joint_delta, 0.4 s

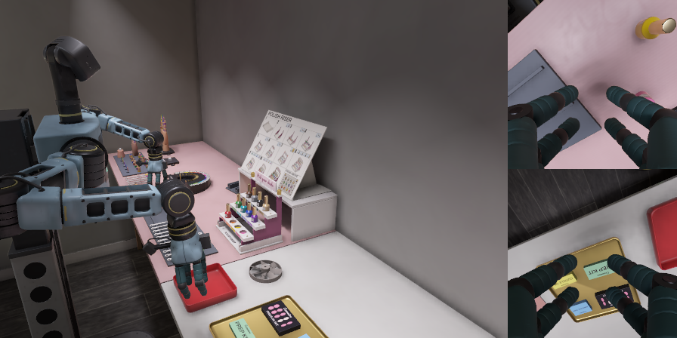R joints 82 126 -88 127 -91 77 112, 265 -504 940, 12 -4 -99, 34 94 0, 28, tips 19 -22 131, 19 22 131, -19 22 131, -19 -22 131. L joints 72 92 -92 129 -102 74 96, 331 344 852, -1 -2 -100, 55 84 -2, 26, tips 18 21 131, 19 -21 131, -19 -21 131, -19 21 131. Torso joints 683. Base. Camera 108 -1176 1458, 39 86 -33, 91 -42 -1

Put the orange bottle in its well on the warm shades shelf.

R499500499500498499501500t500500500i500500500m500500501r500501500 L535735453462553463194499t500500500i500500500m500500500r500501500 T501 B500500500
